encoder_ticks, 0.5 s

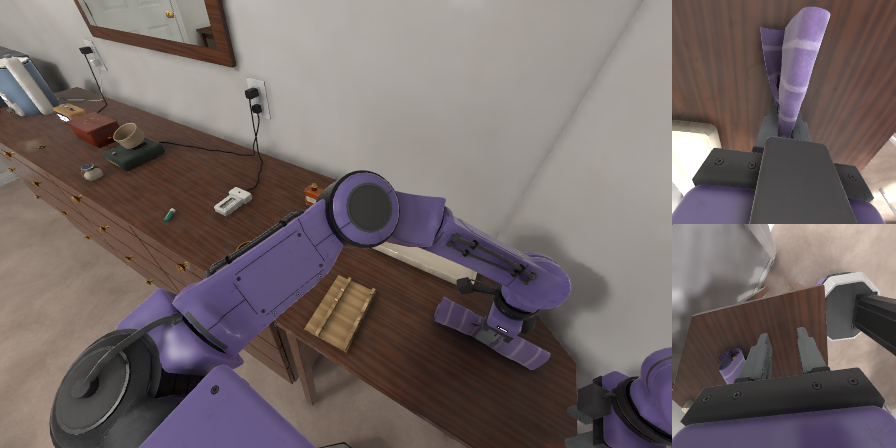R joints 119 62 54 127 -60 -88 -5, 401 -225 91, 0 0 -100, -100 -3 0, 38. L joints 106 -9 51 67 -35 -73 -8, 516 -74 36, 1 1 -100, -100 0 -1, 19. Torso joints 708. Base. Camera 117 46 630, 58 41 -71, 57 -82 0
3402,2753,2663,3497,1371,1041,1987,38,3257,1945,2631,2807,1645,1221,1953,19,708,0,0,2048

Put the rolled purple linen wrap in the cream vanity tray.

3402,2754,2663,3497,1371,1041,1987,38,3291,1968,2642,2818,1675,1190,1944,11,708,0,0,2048
